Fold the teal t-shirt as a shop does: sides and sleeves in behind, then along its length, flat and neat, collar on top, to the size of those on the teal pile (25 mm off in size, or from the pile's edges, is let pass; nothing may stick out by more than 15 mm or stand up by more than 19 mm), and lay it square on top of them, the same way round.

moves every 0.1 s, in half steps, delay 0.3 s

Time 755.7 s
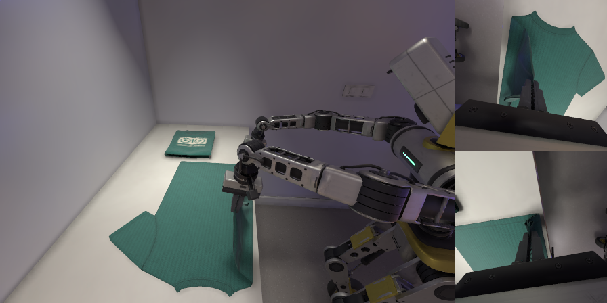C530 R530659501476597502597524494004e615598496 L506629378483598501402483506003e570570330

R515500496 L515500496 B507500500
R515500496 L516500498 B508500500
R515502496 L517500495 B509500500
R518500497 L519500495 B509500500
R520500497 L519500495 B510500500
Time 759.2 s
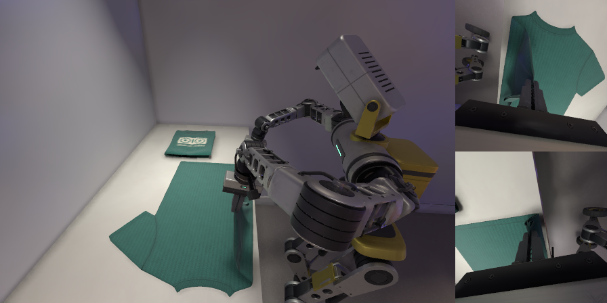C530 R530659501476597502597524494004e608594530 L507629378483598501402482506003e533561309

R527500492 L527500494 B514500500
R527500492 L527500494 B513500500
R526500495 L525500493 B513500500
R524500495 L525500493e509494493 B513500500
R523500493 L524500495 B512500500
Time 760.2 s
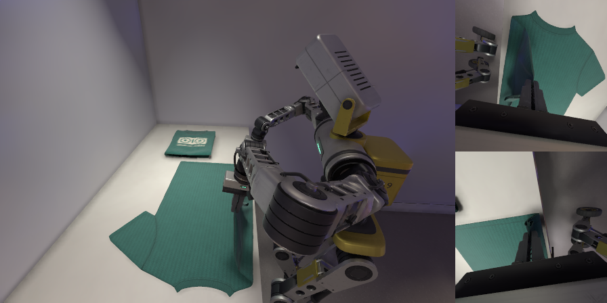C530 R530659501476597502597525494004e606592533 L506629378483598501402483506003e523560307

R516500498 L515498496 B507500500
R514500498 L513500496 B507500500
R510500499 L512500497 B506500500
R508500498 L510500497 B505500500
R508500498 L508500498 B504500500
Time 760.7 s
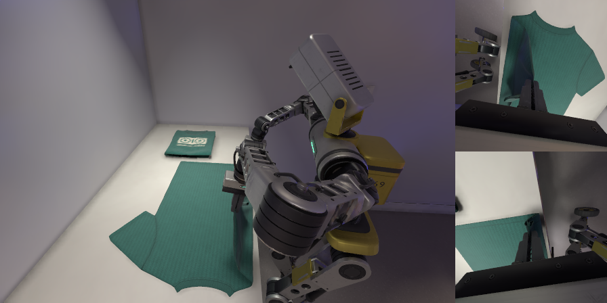C530 R530659501476597502597524494004e605591534 L506629378483598501402483506003e520560307

R508500498 L506500500 B503500500
R504500499 L504500501 B502500500
R502500499 L504500499
B501500500
hold
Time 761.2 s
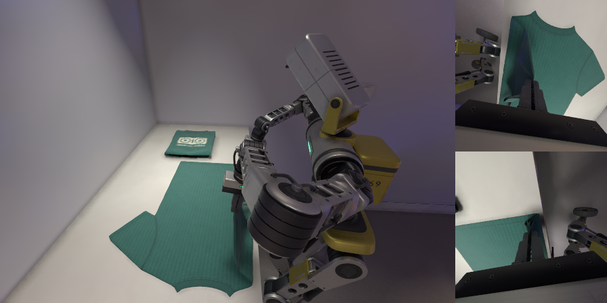C530 R530659501476597502597524494004e605590534 L506629378483598501402483506003e518560307

hold
hold
hold
hold
hold
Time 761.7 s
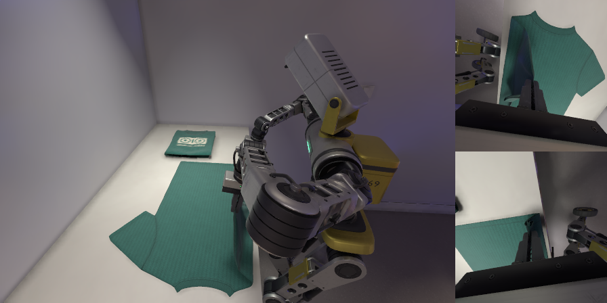C530 R530659501476597502597524494004e605590534 L506629378483598501402483506003e518560307

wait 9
R498500501499500496500 L494502500499500496500
R496500501500500492500 L485506500500500494500
R492502500499500488500 L478510502501500489500
R491502498500500485500 L473512501501500487500
R490502501499500482500 L471516502498500486500
R490502501498500480500 L467518501498500484500
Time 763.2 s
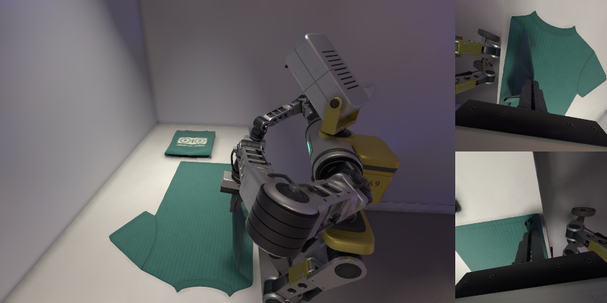C530 R529659501480598501598520494004e601591535 L504630378486599501401486506003e518562307

R488504501498500478500 L465522502499500482500
R488504501500500477500 L463526502499500482500
R486506502499500475500 L461530503498500480500
R486508502499500473500 L461532503500500479500
R485508500498500471500 L463536502500500477500
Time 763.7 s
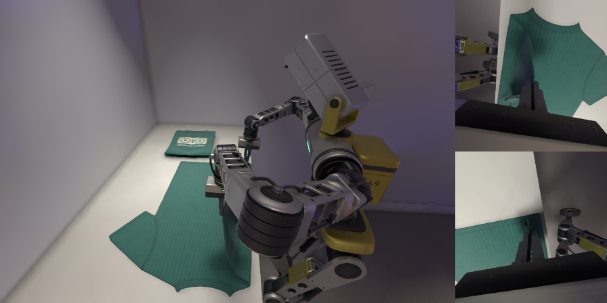C530 R527660501498600500600502494004e589594534 L496635378501600500400501506003e513565311

R487508499500500471500 L465540502498500478500e473520537
R488510501500500471500 L465542502498500478500
R488512501498500471500 L468544503498500478500
R489512499499500473500 L473546501500500477500
R490512501499500473500 L475546501498500478500
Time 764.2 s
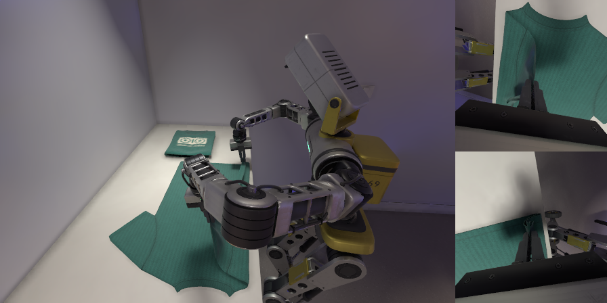C530 R523662501523597499597477494004e573598531 L486644379522598499403522506003e506572320

R492512502499500475500 L480544502498500480500
R492512500499500475500 L484542502499500482500
R494512500500500477500 L487542499499500482500
R494510500498500480500e460500476 L489540499500500484500
R496510501499500482500e467496478 L492534500498500486500
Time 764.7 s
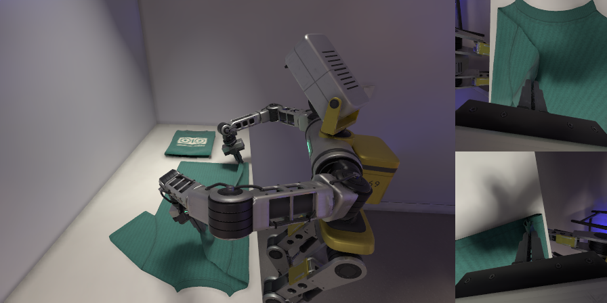C530 R520665501548587497587452494004e560602525 L479657380543590497410544506003e500583330

R496508501500500484500e471496479 L494530502499500488500
R498508501498500486500e474502480 L496526501499500488500
R498504501499500490500e479500485 L498520501499500490500
R498502501 L498510501
hold
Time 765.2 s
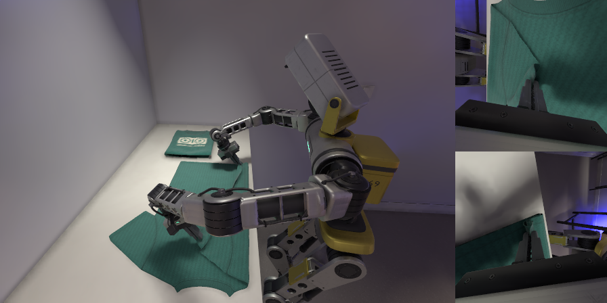C530 R519668501562578496578438495004e551602519 L477667380555583497417556505003e497592340

hold
hold
hold
hold
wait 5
R496502499 L498502501
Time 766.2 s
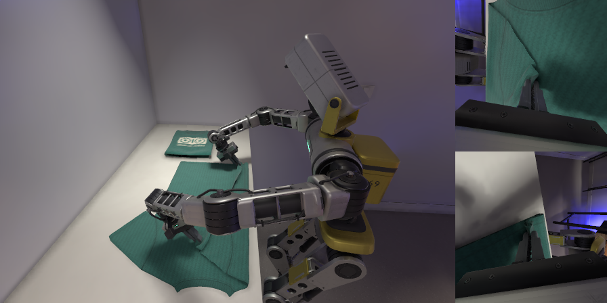C530 R519668501564577496577436495004e550602518 L476668380557582496418557505003e497594341

R492502500499500498500e487494491 L496502499
R487502499e484490488 L494504500
R484502500e486492487 L492504500
R486502502e489498489 L494502502
R488502501e491500490 L496502501
R494502500500498500500 L498500501
R498502501500498500510 L498500499500500500510
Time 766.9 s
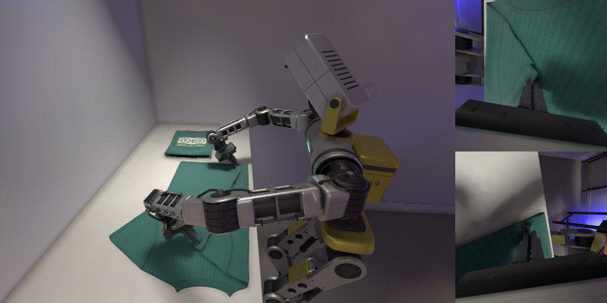C530 R516669501564576496576436495004e546601515 L475669380557582497418557505003e497595343

R502498501500500500506 L500498500500498500506
R504496501500500500511 L504498501500498500504
R506494500 L506496500500500500500
R508492500500500500510 L506496498500502500505
R510492499 L504496499
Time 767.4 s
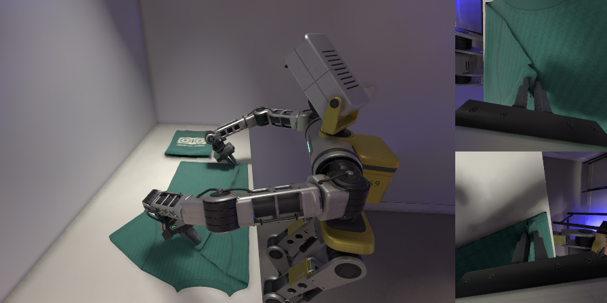C530 R515669502564576496576436496010e546600514 L475669380557582497418557505010e497595343

R508494500500500500506 L506496498500500500504
R506494498 L506496500
R506494498e501490504
L502498501
hold
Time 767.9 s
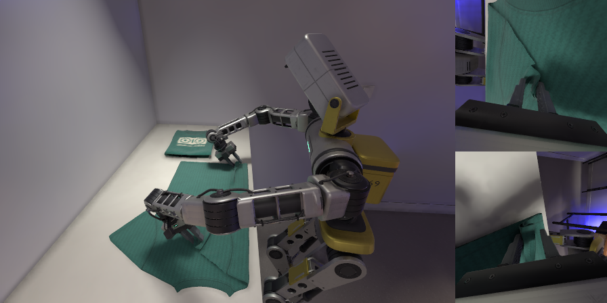C530 R517667502564577496576436496036e548599516 L476667379557582496418557505024e497594341

L500500500
hold
hold
hold
hold
R490500501499500504504 L492500500499500502500
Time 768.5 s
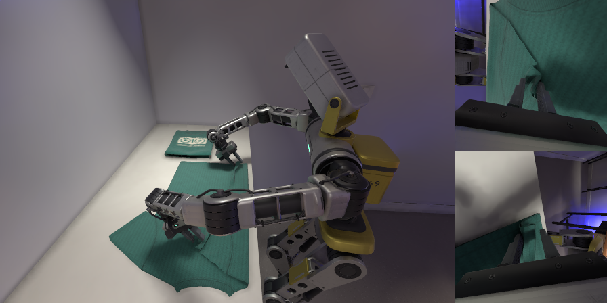C530 R517666501564577496576436496036e548598517 L476667380557582497418557505024e497593341

R480500502500500508500 L482500501500500506503
R471498502501502512500 L471498502501500510500
R465496502502502516500 L467496501501500512505e498490509
R459494503501500518500 L463492502500500515500e500484508
R457490504502500520500 L461488501500500516500e498484507
R457486504502500522500 L459484501501500518500
R459482503500500523500 L461480503501500518505
